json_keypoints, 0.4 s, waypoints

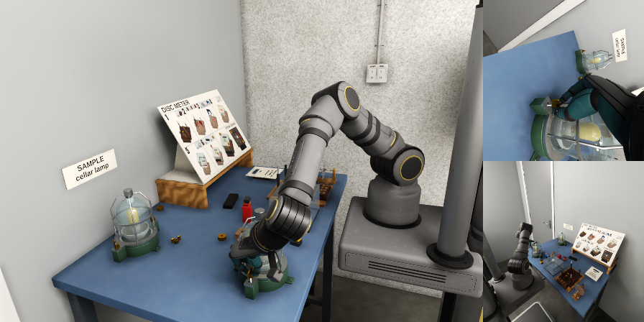R 337 361 67, 0 -36 -93, 100 -1 0, 2, tips 13 28 105, 14 49 106, 6 37 56. Base. Camera 89 897 532, 40 -85 -33, -91 -40 -6
{"arm": {"points": [337.6, 403.7, 179.1, 326.0, 360.8, 67.0, 348.5, 360.6, 67.1], "thumb": [12.9, 27.6, 105.0], "index": [13.5, 48.5, 105.7], "middle": [5.8, 36.8, 56.5]}, "base": [0.0, 0.0, 0.000]}

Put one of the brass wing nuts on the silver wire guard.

{"arm": {"points": [338.0, 403.7, 170.4, 327.6, 360.7, 58.3, 347.6, 360.5, 58.3], "thumb": [13.6, 33.3, 103.6], "index": [14.3, 43.2, 104.2], "middle": [5.7, 36.8, 56.7]}, "base": [0.0, -0.1, 0.000]}
